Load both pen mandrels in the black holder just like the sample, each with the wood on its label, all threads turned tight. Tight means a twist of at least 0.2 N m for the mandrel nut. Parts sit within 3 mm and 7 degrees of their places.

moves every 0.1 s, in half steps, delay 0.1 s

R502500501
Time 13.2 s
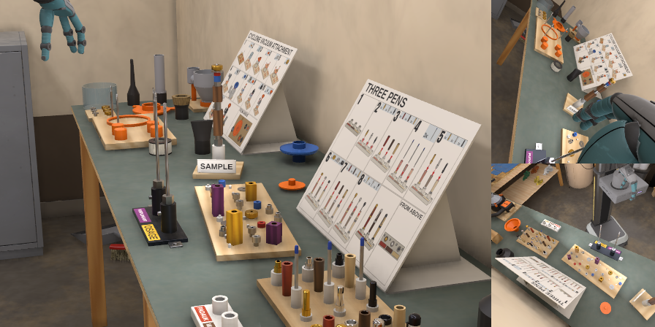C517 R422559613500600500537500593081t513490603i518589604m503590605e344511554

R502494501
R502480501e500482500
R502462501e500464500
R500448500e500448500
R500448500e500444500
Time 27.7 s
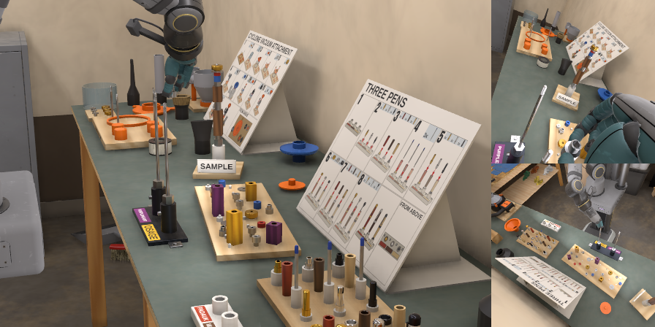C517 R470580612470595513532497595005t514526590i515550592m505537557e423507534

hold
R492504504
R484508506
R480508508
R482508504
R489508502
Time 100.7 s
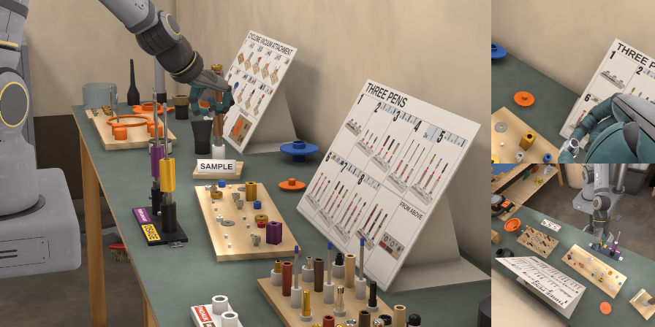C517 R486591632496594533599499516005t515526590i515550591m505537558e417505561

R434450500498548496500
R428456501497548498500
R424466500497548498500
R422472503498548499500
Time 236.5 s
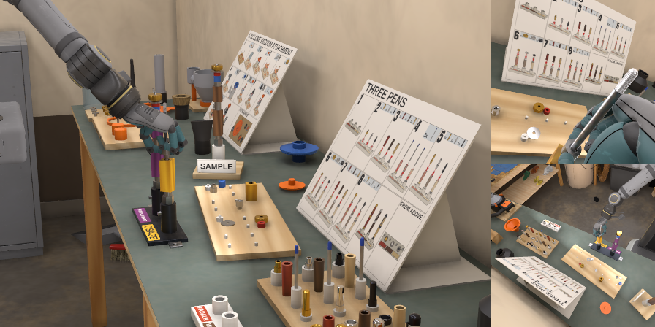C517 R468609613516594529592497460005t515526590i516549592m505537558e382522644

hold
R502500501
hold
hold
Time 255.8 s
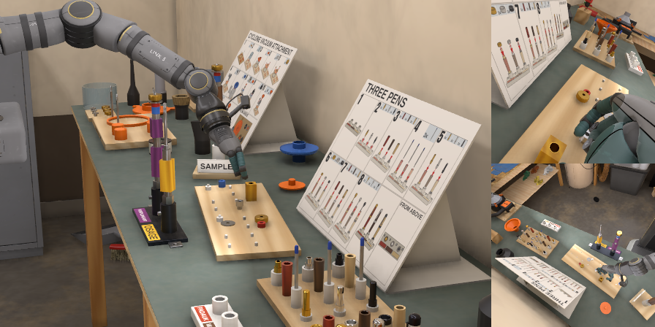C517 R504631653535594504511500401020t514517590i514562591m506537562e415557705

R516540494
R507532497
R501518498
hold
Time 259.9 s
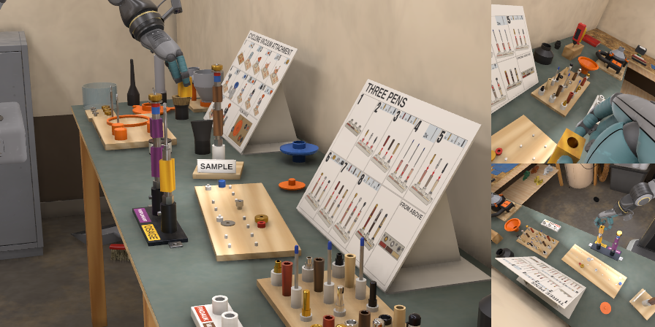C517 R474576619534593512533500405009t514523591i515553592m506537556e388511684

R455512453
R472518470
hold
hold
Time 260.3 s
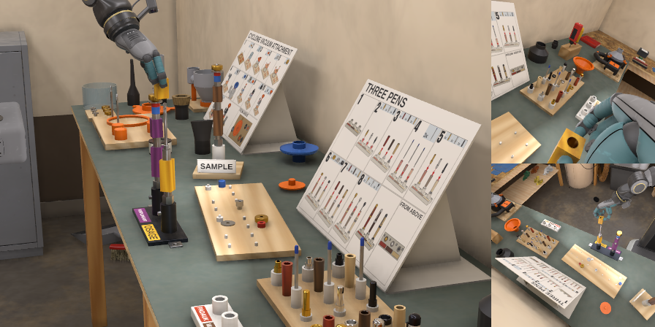C517 R465576610533594513536500407009t514523591i515553592m506537556e384508678

hold
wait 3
R502502501
R502502501500498500500
hold
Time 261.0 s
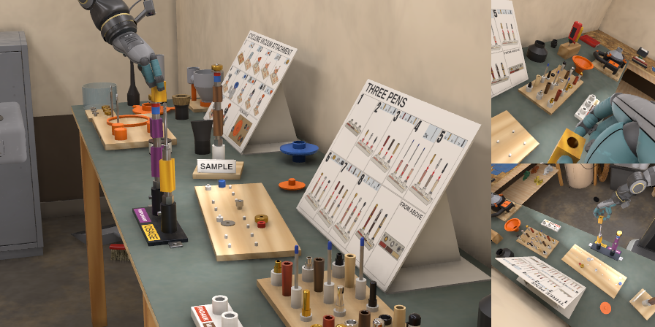C517 R465577609533594512536500407009t514523591i515553592m506537556e384508678

hold
hold
R506500509
R512500518
R514500522
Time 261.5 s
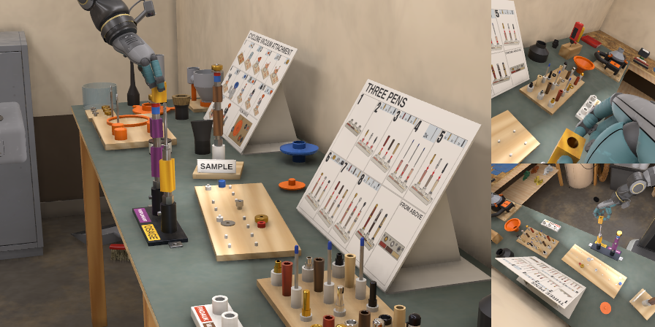C517 R465577610533594513537500407009t514523591i515553592m506537556e384508678

R512500518
R507502510
R503506502
R502510501
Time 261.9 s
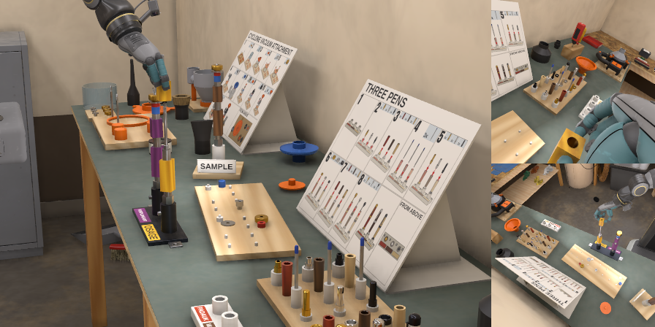C517 R467577612533594513537500407009t514523591i515553592m506537556e384509679

R500514500
hold
hold
hold
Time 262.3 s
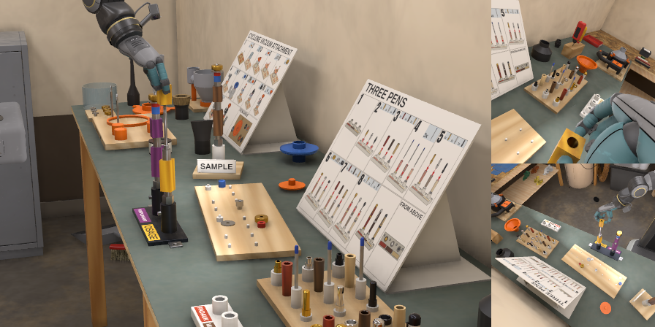C517 R467579612533594513537500407009t514523591i515553592m506537556e385509679

hold
R502516501
R502532501
R502556501
R501568498
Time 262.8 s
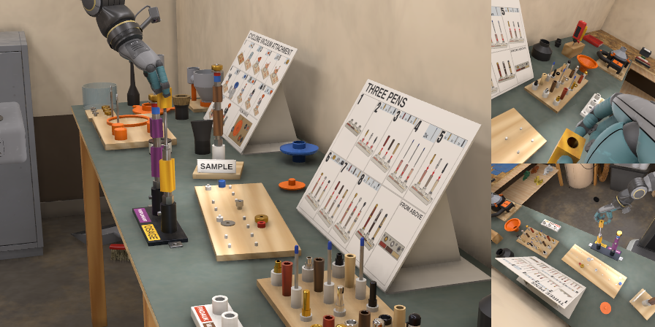C517 R467581612533594513537500407009t514523591i515553592m506537556e385509679

R500572500
R500566500
R500554500
R500540500
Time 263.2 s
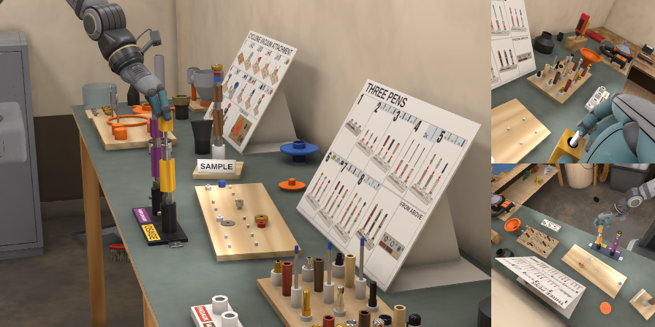C517 R467594612533594513537500407009t514523591i515553592m506537556e390512676

R501526498
R501516498
R500508500
R499504504
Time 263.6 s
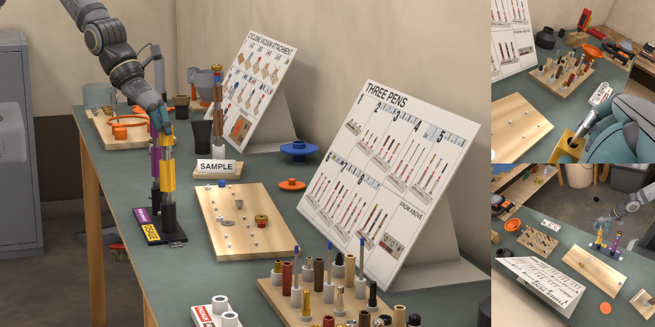C517 R467598612533594513537500407009t514523591i515553592m506537556e391513674

R500502503
hold
R501502498
R501504498
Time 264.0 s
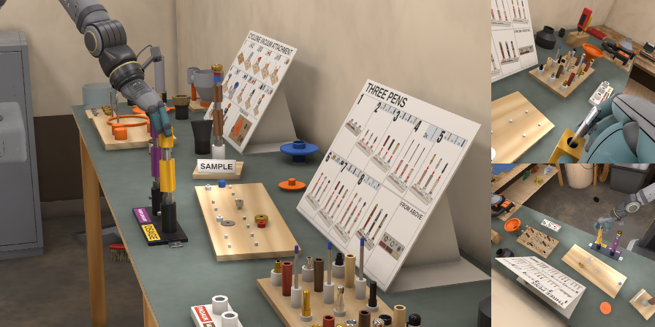C517 R467599612533594513537500407009t514523591i515553592m506537556e391513675

hold
hold
hold
R499502502
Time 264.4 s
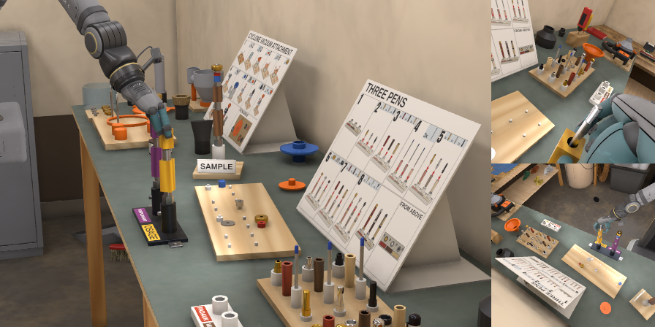C517 R467599612533594513537500407009t514523591i515553592m506537556e391514674

R499504502t499502499i500497499
R502506501t500501500i500499500
Rt500499500i500501500
Rt500498500i500501500
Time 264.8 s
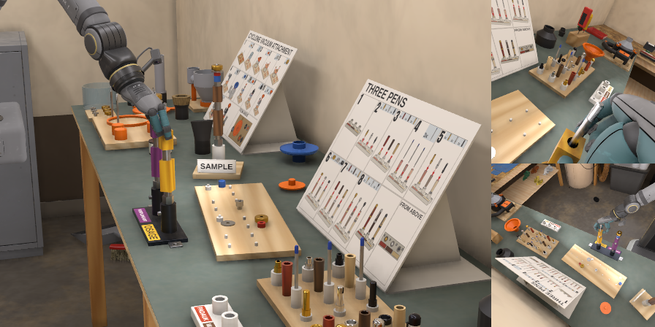C517 R467600612533594513537500407009t514523591i515554592m506537556e391514674

R500500500t500497500i500502500
Rt500497500i500503499
Rt499495500i499506499m500500501
Ri499506500m500500503
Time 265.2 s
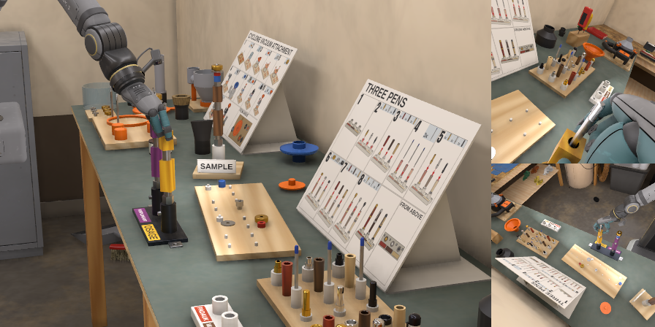C517 R467600612533594513537500407014t514520591i515556591m506537556e392514674

Rt500498500m500500505
hold
Rm500500503
hold
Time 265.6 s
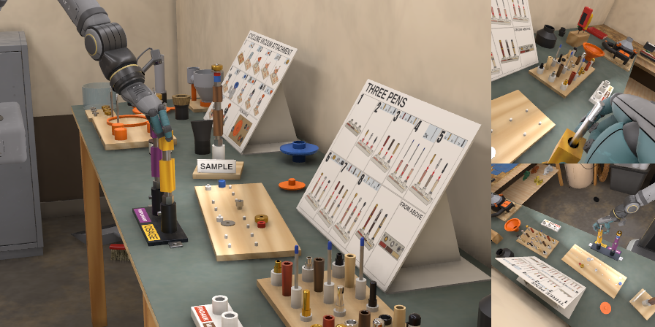C517 R467600612533594513537500407019t514517591i514562592m506537561e391514674

R500494500
R500472500m500500501
R500446500
R502412501
R505396503t500502500i500498500
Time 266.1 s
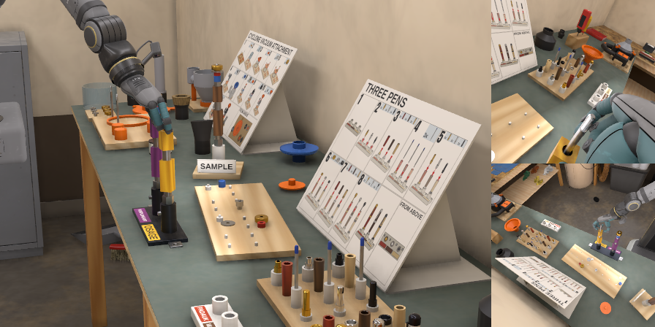C517 R467595612533594513537500407019t514517591i514562592m506537562e390513675

R523412519500502500500t500503499i500497499m500500499
R544452538500504500500t500502500i500498500m499500500
R566504556499508502500t500502499i500498499
R577544567499508502500t500501500i500500501m500500501
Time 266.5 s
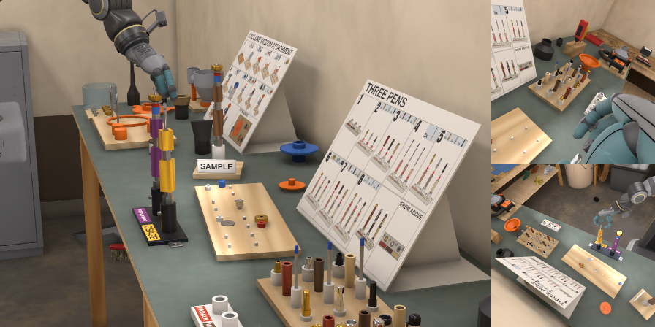C517 R473582617533594512535500406016t514520590i514559591m505537562e389511682

R581570572500510503500t500499500i500500501
R581580572499510502500t500499500i500501500
R581584572499510502500i500500499
R578586570499510502500
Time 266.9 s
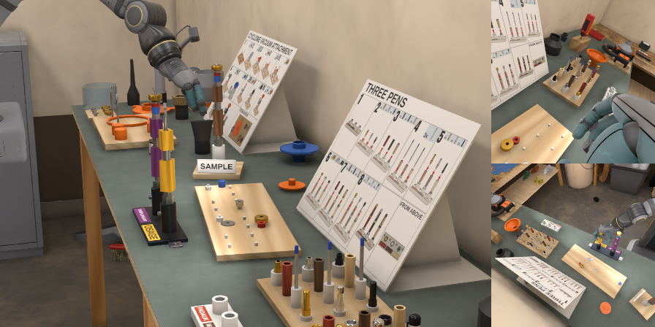C517 R484593628532594510530500405016t514519590i514559592m505537563e398519689

R571594563500510500500
R559606554500510500500
R542616537500510500500
R525622523500508500500
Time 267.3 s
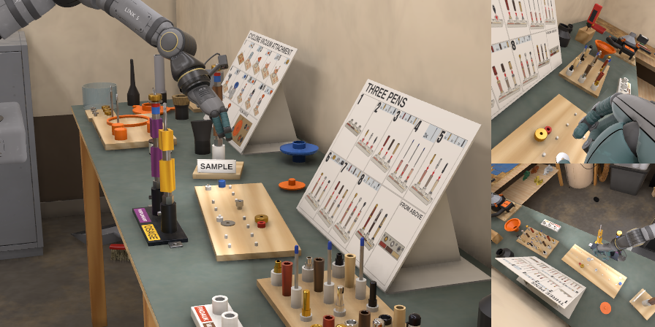C517 R496611639532594508524500403016t514519590i514559591m505537563e411538697

R510616510500506500500
R503604502
R502584501
R500564500
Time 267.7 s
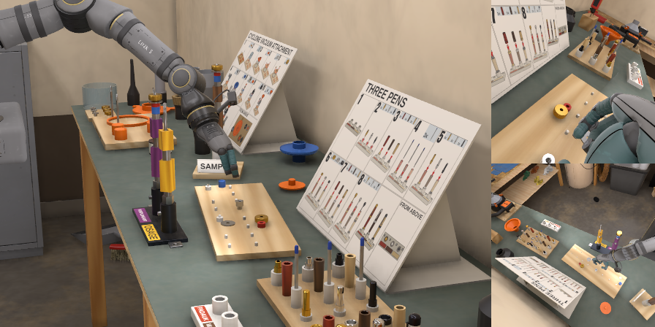C517 R498628640532595507521500402016t514519590i514559591m505537563e415547698

R498538499
hold
hold
hold
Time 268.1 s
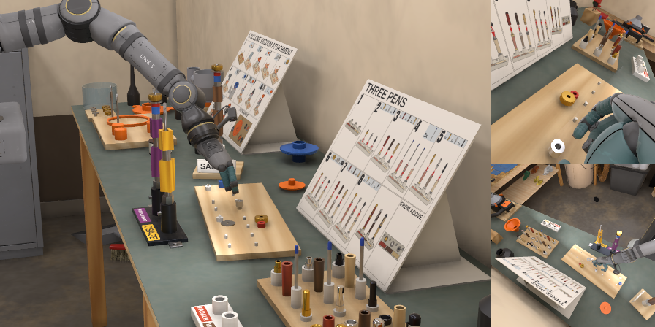C517 R498634640532594507521500402016t514519590i514559591m505537563e416553697

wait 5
R509506491
R518516486
R522528483
R518534488
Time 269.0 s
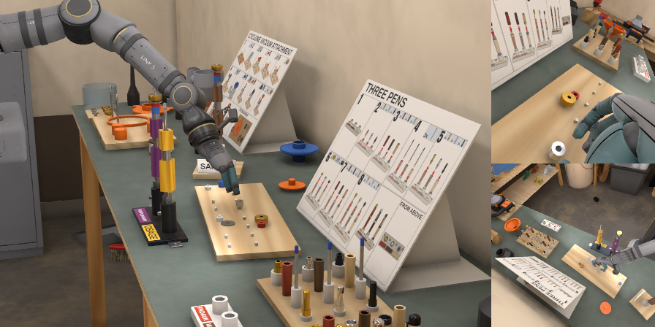C517 R499636638532594507521500402016t514519590i514559591m505537563e417556695

R510532493
R504524498
R501514498
hold
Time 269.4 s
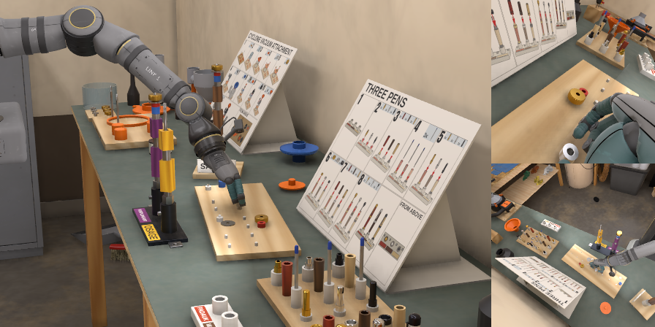C517 R501641637532595507521500402016t514519590i514559591m505537563e418560693

hold
Rt500502500i500498500
Rt501505500i501496500
Ri501496500
Ri500496500
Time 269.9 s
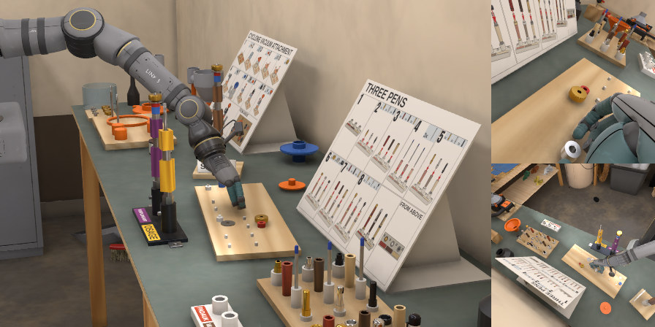C517 R501641637532594507521500402013t514521590i514558591m505537563e418561693

Rt500502500i500496500
Ri500496500
Rt500502500i501496500
Rt500503500i500496500
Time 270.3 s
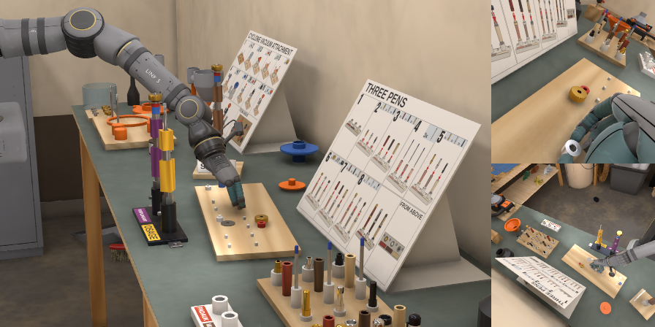C517 R501641637532594507521500402007t515525590i515553591m505537563e418561693

Rt500498500i501496500
Rt500500499i500499500m500500499
Rt500501499i500499499m500500498
Rt500504499i500499499m500500497
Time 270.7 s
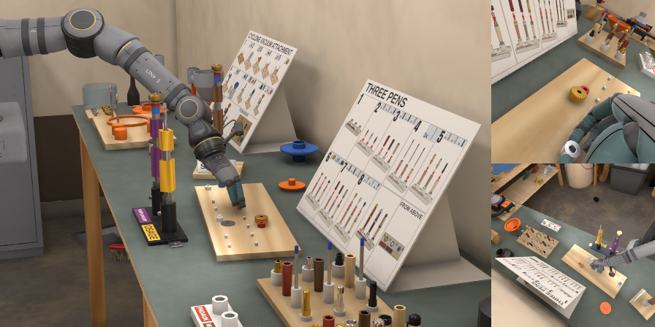C517 R501641637532594507521500402007t514524590i515550592m505537563e418561693

Rm500500497
Rm500500497
Ri500498499
hold
Rm500500499
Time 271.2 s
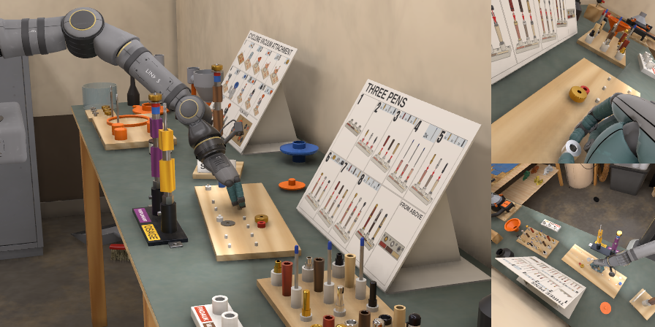C517 R501641637532594507521500402005t514526590i515550591m506537558e418561693

R500494500
R500482500
R500462500
R498440499
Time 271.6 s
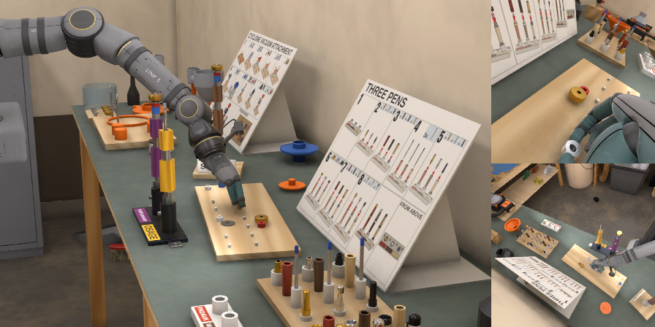C517 R501641637532594507521500402005t514526590i515550591m506537557e418560693

R493416495
R484394488499496502500
R471378479499492502500
R456372469497488500500
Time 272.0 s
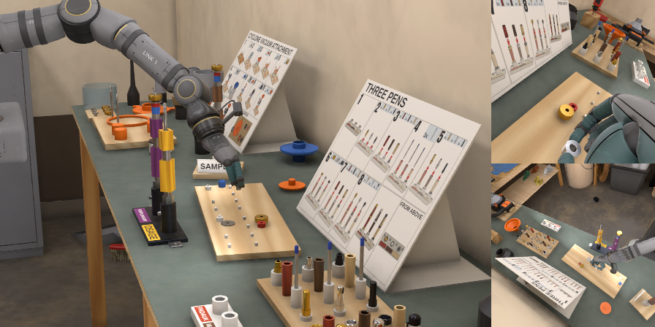C517 R500629637532594507522500402005t514526590i515550591m506537557e416551694

R446374462498486499500
R443376460498486499500
R441378456500486500500
R439378454499486502500
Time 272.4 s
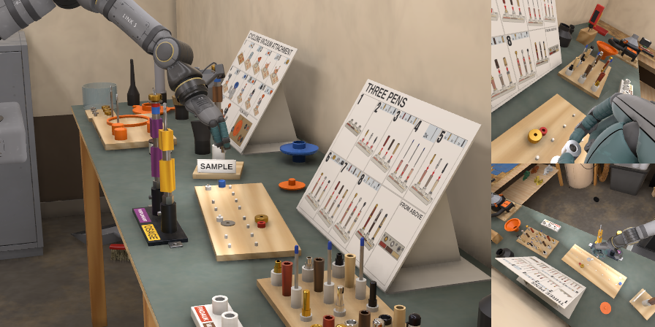C517 R493608631532594508529499404005t514526590i515550591m506537557e409532692

R431384449499486502500
R422396444499484502500
R415416440500486500500
R415438437498486499500
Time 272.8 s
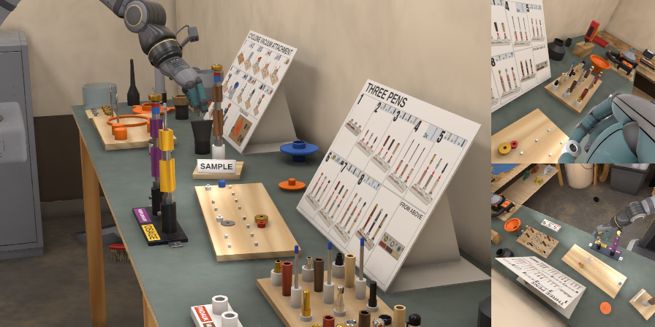C517 R482588623531594510537498407005t514526590i515550591m506537557e396517685

R424462444498490499500
R438478453499492502500
R456490469499494502500
R476496483
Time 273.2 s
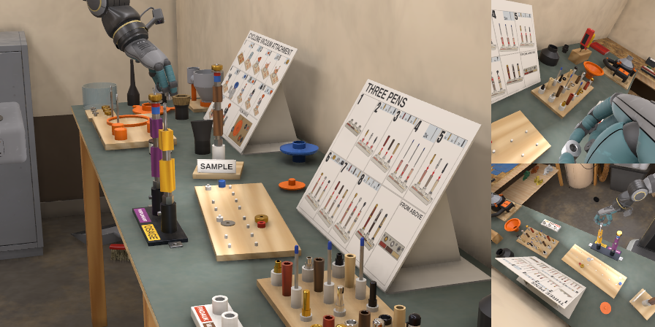C517 R468580613531594512543497410005t514526590i515550591m506537557e385509678

hold
hold
hold
hold
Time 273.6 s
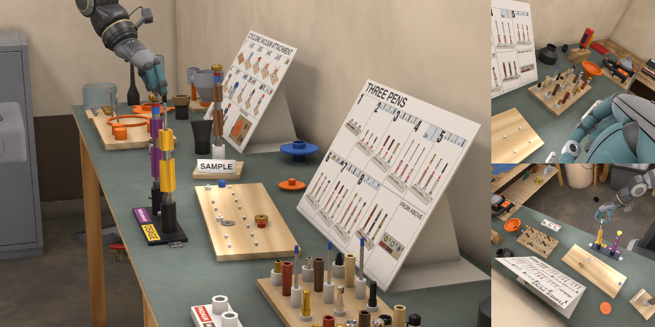C517 R465579611530595512544497410005t514526590i515550591m506537557e382508676

hold
hold
R502502501
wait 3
R510500503
R520500507
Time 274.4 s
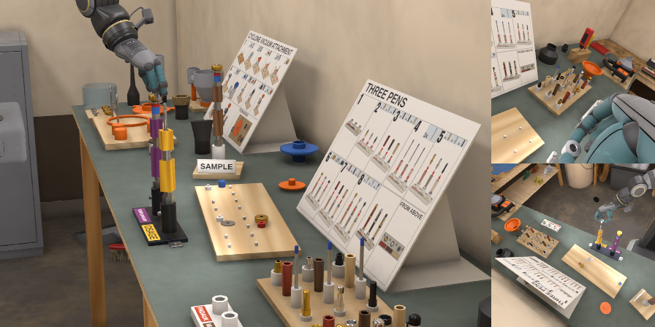C517 R465580611530595512544497410005t514526590i515550591m506537557e383508676

R520504507
R512508504
R504510501
R500512500
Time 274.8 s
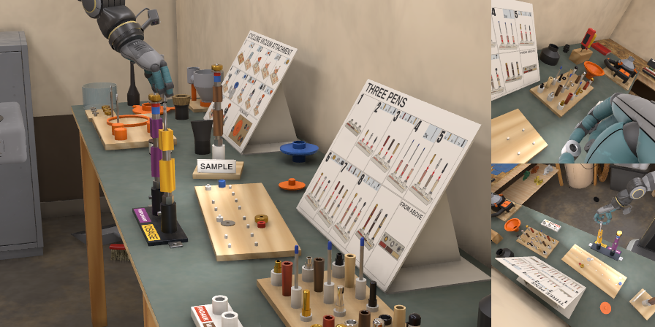C517 R468581612530595512544497410005t514526590i515550591m506537557e385509677

R500510500
hold
hold
hold
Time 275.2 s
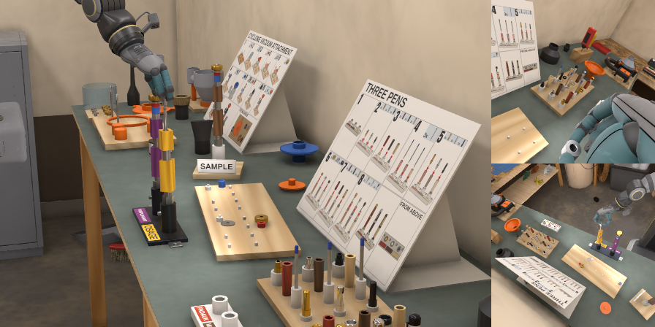C517 R468582612530595512544497410005t514526590i515550591m506537557e385509676

R500518500
R500538500
R500558500
R502564501
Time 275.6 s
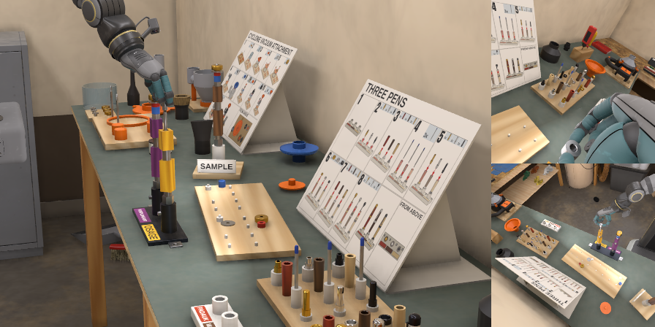C517 R468586612530595512544497410005t514526590i515550591m506537557e386510676

R502556501
R500542500
R500526500
hold
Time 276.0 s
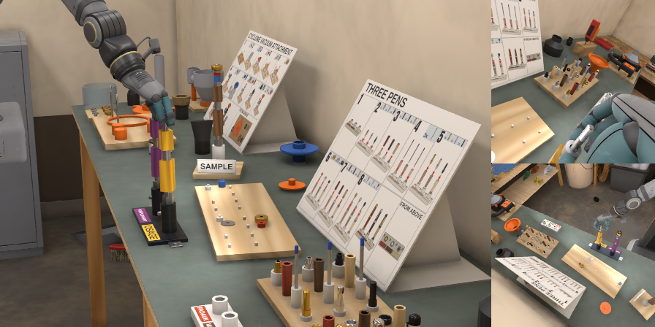C517 R468595612530595512544497410005t514526590i515550591m506537557e389512674

hold
hold
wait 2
Rt500501500i500499500
Rt500501500i500499500
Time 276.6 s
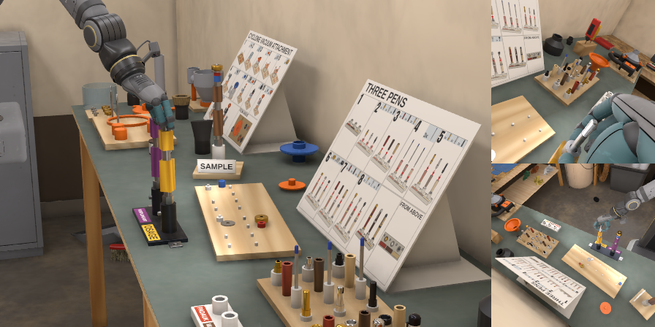C517 R468596612530595512544497410005t514526590i515550591m506537557e389512673

Rt500499500i500501500
Rt500498500i500502500
Rt500497500i500503499
Rt500496501i500503500
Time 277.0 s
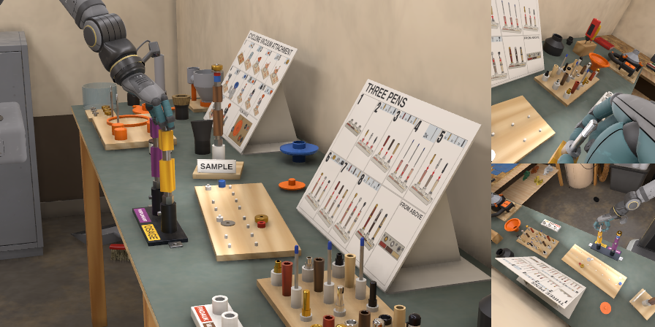C517 R468595612530595512544497410007t514524591i515551591m506537557e389512673

Rt499495500i499507500m500500502
Rt500497500m500500503
Rm500500504
hold
